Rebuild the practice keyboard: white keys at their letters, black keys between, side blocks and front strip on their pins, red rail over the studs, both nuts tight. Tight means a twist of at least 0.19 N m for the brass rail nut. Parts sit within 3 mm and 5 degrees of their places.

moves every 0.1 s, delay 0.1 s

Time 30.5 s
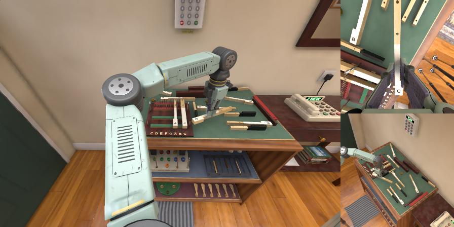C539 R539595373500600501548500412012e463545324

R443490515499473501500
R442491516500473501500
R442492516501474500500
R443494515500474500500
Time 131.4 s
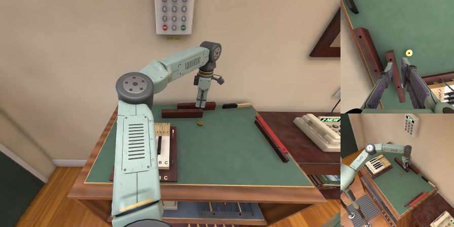C539 R542595394500600498488499401020e485548330

R529506524502481500500
R518508515501488500500
R507505508
R501503503501499500500
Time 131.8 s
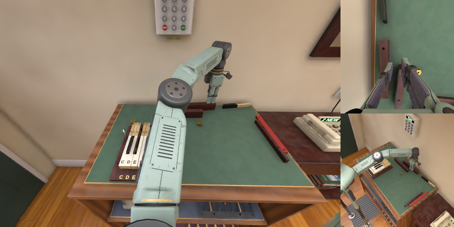C539 R554598402500600499512499401020e503552330

R499501501
hold
hold
B500496500
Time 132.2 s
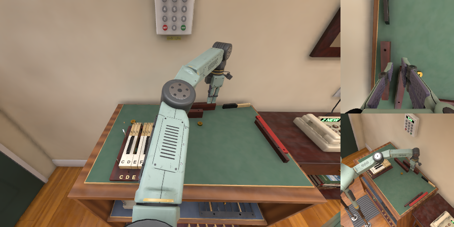C539 R554598403500600500512500401020e502552330

B499489500
B498482500
B498475500
B497469500
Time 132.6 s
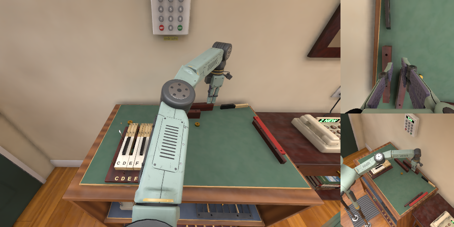C539 R554598403500600500512500401020e502552330

B497465500
B496462500
B496461500
B496461500
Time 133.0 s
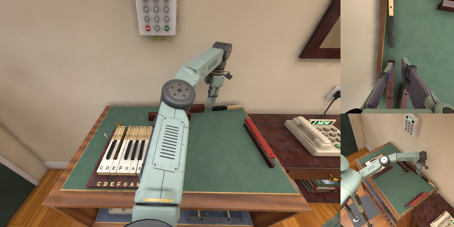C539 R554598403500600500512500401020e500552330

B497463500
B497466500
B498471500
B498476499
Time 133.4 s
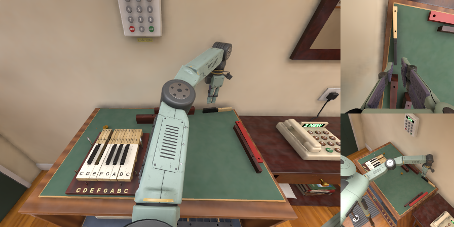C539 R554598403500600500512500401020e500552330

B498483499
B499490500
hold
hold
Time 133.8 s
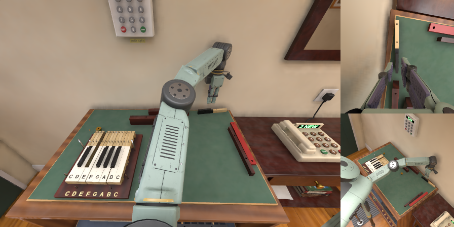C539 R554598403500600500512500401020e502552330

hold
hold
hold
hold
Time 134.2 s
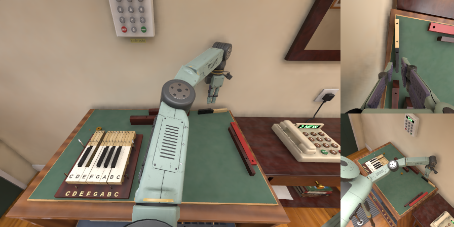C539 R554598403500600500512500401020e502552330

R500510500
R500522500
R500531500
R500531500
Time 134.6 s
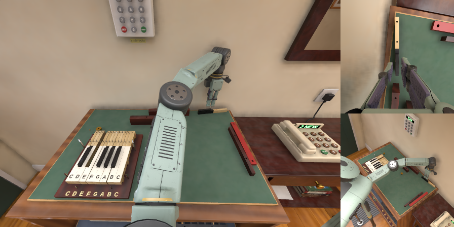C539 R554606403500600500512500401020e499555331

R500525500
R500514500
R500506500
R500502500
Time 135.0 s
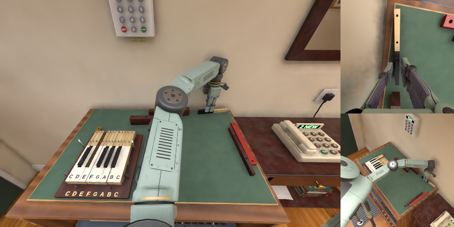C539 R554613403500600500512500401020e497558332

hold
R500500500500500500480
hold
hold
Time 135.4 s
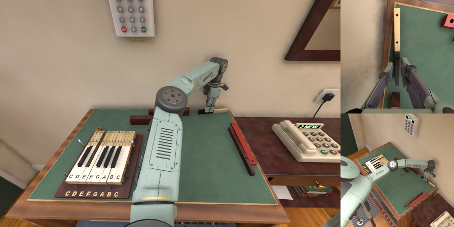C539 R554614403500600500512500401014e497559333

hold
hold
hold
hold
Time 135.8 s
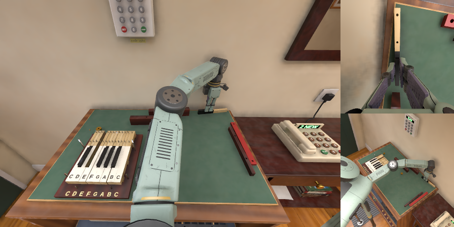C539 R554614403500600500512500401010e497559333

hold
R500490500
R497481498500499500500
R485475491500495500500
R471475483500491500500
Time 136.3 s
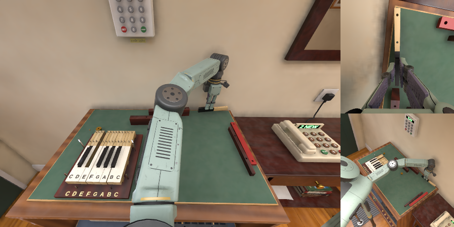C539 R551607401500600500516500401010e493555332

R459476477500488500500
R452479472499485500500
R448483470498484500500
R446485468498483500500e439490478
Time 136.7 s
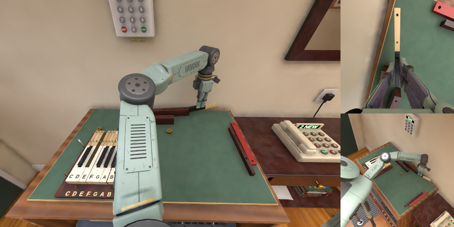C539 R532598390500600501535501406010e468545326

R446487468499483500500e441494475
R447489469499484500500e446502475
R447490469499484500500e450502472
R446492470499483500500
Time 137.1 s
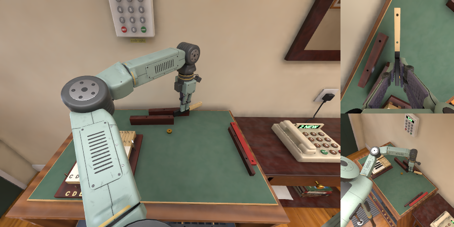C539 R509593377500600501557501418010e443544314

R445492469498483500500
R445493468498483500500
R447494468499483501500
R447495468499483501500
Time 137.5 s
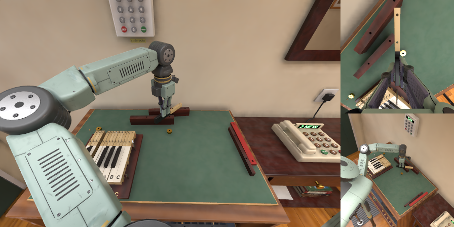C539 R488590365500600501574500433010e429541301

R446496469499484500500
R446497469499484500500
R445498468499483500500
R446498468499483500500
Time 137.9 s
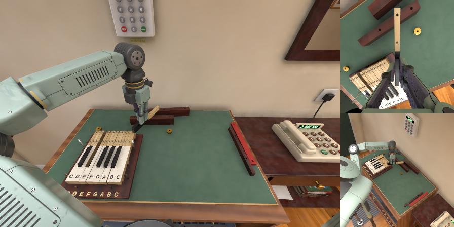C539 R462588350500600501590500456010e413540274

R446500469499483500500
R446502469499483501500
R446505469500484501500
R449507470500485500500
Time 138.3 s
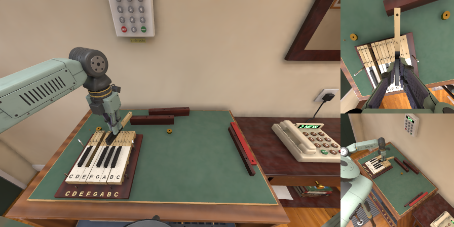C539 R438589337500600501598500479010e407542253

R453512473500485500500
R462516478499488500500
R477517486499493501500
R491514494500497501500
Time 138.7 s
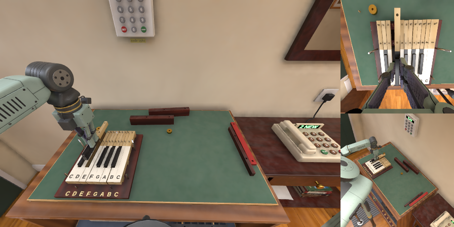C539 R422595327500600500600500496010e405546239

R498510499
R499505500
hold
hold
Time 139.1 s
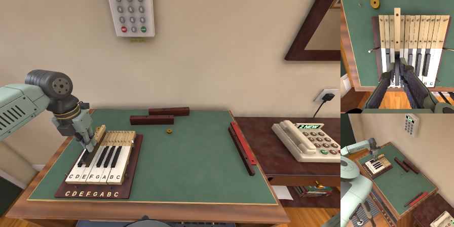C539 R421598327499600500600501497010e405547238

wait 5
R500501500
R499502501501501500500
R499504501
R499505500
R500507500
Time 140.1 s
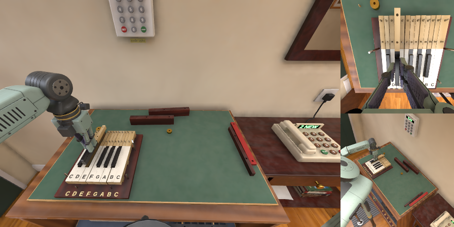C539 R421600327500600501600501496010e405548238

R500508500
R500509500
R500510499
R500510500
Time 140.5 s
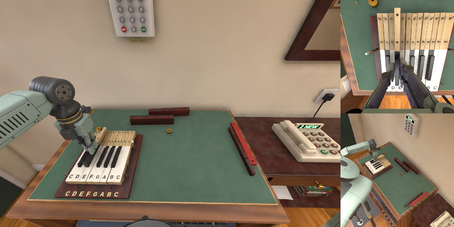C539 R421604327500600501600500496010e404550238

R500509500
R500507500
R500505500
R500504500
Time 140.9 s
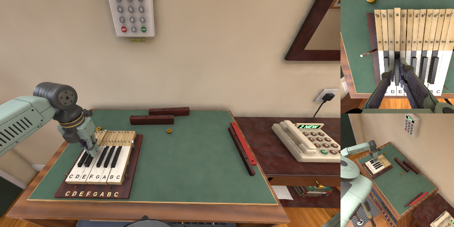C539 R421607327499600501600501496010e404551238

R501504500
hold
hold
hold
R500500500500500500515
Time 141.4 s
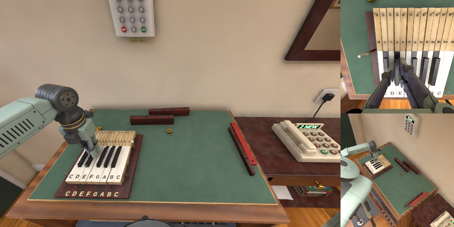C539 R421608327499600501600501497010e403552238

R500500500500500500505
hold
hold
hold
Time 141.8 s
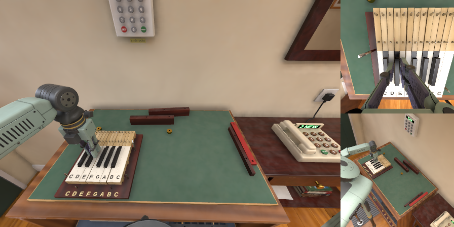C539 R421608327499600501600501497015e403552238

hold
R501492500
R504485499
R519484498
R536488497500500500504
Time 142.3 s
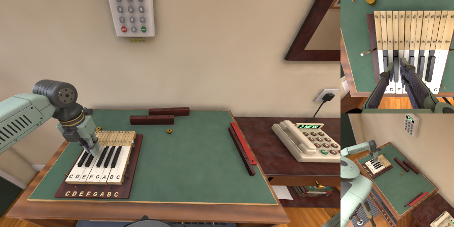C539 R425603326499600501600501497015e404549238

R550491496
R557492495
R560494495e499501524
R560495495499499499500e498504530
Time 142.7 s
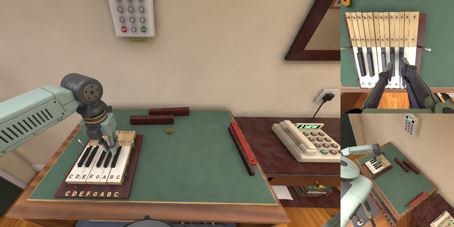C539 R448599324499600501600501497019e405545245

R560496495e503495532
R561496494e504498539
R561496494e506500544
R560497495e509503551
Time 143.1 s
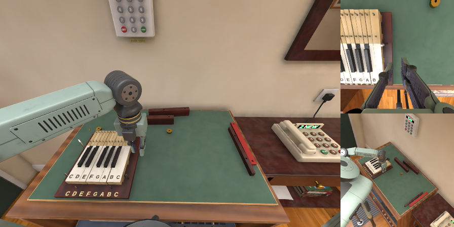C539 R471598322499600501600501497019e407544256

R561498495e516498554
R562498495500499499500e522500559
R562498495e528502561
R561498495e534503561
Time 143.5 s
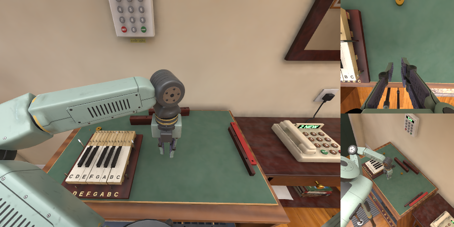C539 R501597319499600501600501498019e417543286

R561499495e540506561
R561499495e546502555
R560500495499499499500e551504550
R560500495e555502544
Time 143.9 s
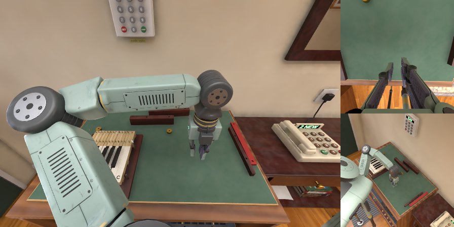C539 R528596316499600500600501499019e438544311

R561500496e557496535
R562500496e561503533
R561501495e561507528
R560503495e559501519
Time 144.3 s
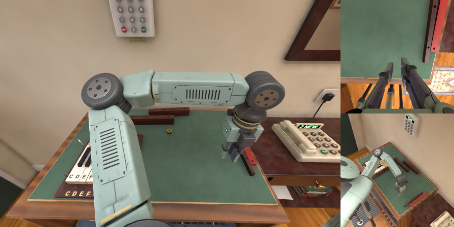C539 R554596313499600499600501499019e465545325

R556505496e555496511
R548506496501499499500e546499507
R530509499e528502504
R514512500
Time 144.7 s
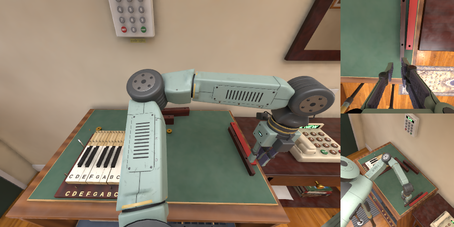C539 R573598311499600500600501500019e483544328

R504509501
R501503501
R500500501
hold
hold
